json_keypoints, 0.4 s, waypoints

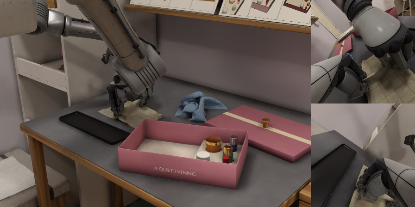R 548 156 32, 0 0 -100, 10 99 0, 0, tips 17 44 133, 26 57 135, 7 56 134, -11 47 60. L 662 160 33, 0 -1 -100, -3 100 -1, 0, tips 17 -42 132, 25 -58 135, 7 -57 134, -11 -47 60. Base. Camera -318 -883 595, 66 65 -37, 69 -72 -3
{"right": {"points": [547.6, 155.7, 152.3, 546.6, 146.3, 32.2, 548.6, 166.2, 32.3], "thumb": [17.5, 43.6, 133.1], "index": [25.8, 56.7, 135.1], "middle": [6.7, 56.4, 134.3], "ring": [-10.8, 46.5, 60.3]}, "left": {"points": [661.5, 160.7, 152.6, 661.6, 169.6, 32.5, 662.2, 149.6, 32.7], "thumb": [17.3, -42.1, 132.3], "index": [25.1, -58.1, 134.8], "middle": [6.9, -56.7, 134.5], "ring": [-10.7, -47.0, 60.2]}, "base": [0.0, 0.0, 0.000]}

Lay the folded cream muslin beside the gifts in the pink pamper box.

{"right": {"points": [545.9, 155.8, 177.8, 544.7, 146.4, 57.7, 546.7, 166.3, 57.8], "thumb": [17.5, 50.6, 130.1], "index": [24.7, 50.9, 133.0], "middle": [6.7, 52.3, 132.3], "ring": [-10.8, 45.9, 60.4]}, "left": {"points": [661.1, 161.7, 177.6, 661.1, 170.4, 57.5, 661.7, 150.4, 57.7], "thumb": [17.4, -48.4, 130.3], "index": [23.9, -52.3, 132.4], "middle": [6.7, -53.0, 132.4], "ring": [-10.7, -46.4, 60.3]}, "base": [0.0, 0.1, -0.001]}
